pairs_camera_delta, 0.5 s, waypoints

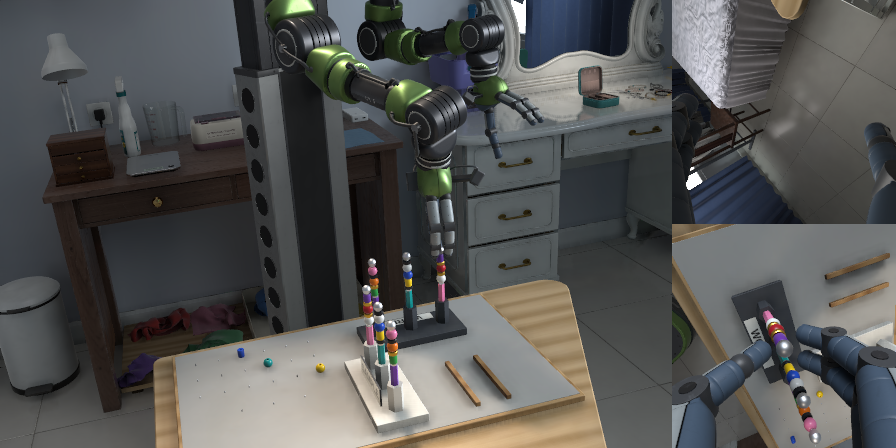R 178 39 1221, 10 99 14, 4 13 -99, 20, tips 0 -19 145, 12 18 146, -12 18 146. L 393 -193 1553, 45 86 -23, -34 40 85, 126, tips 0 75 145, 12 -74 147, -12 -74 147. Base. Camera 670, -9 -93 -37

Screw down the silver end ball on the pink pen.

R: position x=-3 y=+1 z=-1 rotation rx=-5.7 ry=-68.8 rz=-26.9 grip=+1 thumb thumb_x=+0 thumb_y=+0 thumb_z=+1 index index_x=+0 index_y=+1 index_z=+0 middle middle_x=+0 middle_y=+0 middle_z=+0 | L: position x=+0 y=+0 z=+0 rotation rx=+0.1 ry=+0.0 rz=+0.0
